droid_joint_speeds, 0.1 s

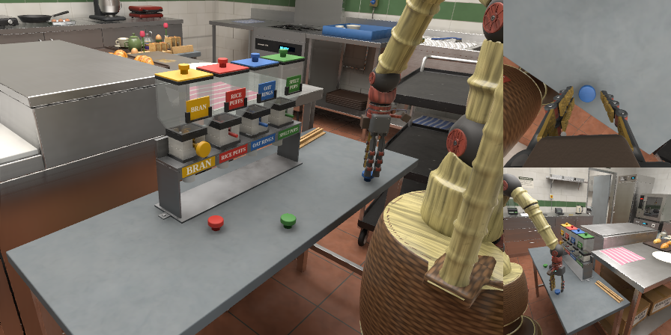R joints 35 0 41 109 0 31 -78, 376 -241 51, -1 0 -100, 69 -73 -1, 58. Torso joints 110. Base. Camera -149 815 566, 64 -64 -43, -70 -72 3

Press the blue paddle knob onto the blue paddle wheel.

[0.01, 0.09, 0.06, -0.04, 0.00, -0.12, -0.01, 0.56, 0.000, 0.000, 0.000, 0.00]
